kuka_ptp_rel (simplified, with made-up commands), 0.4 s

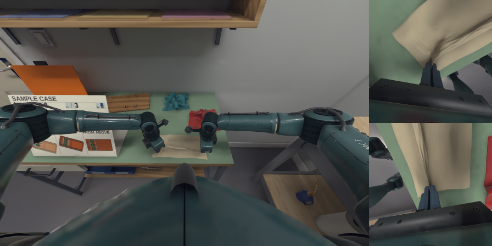R joints 71 29 -101 95 71 -71 -16, 423 -94 22, 0 2 -100, 100 -5 0, 2. L joints 75 34 -107 98 73 -68 20, 424 138 23, 0 0 -100, -76 -66 0, 3. Torso joints 469. Base. Head 0 48. Camera 108 0 575, 67 0 -74, 0 -100 0

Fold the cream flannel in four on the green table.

R: PTP_REL {A1 -0.23, A2 -0.31, A3 -0.08, A4 -0.24, A5 -0.20, A6 0.12, A7 0.17}
R: GRIP(0.4)
L: PTP_REL {A1 -0.29, A2 -0.20, A3 -0.08, A4 -0.13, A5 -0.27, A6 0.17, A7 0.20}
L: GRIP(2.5)
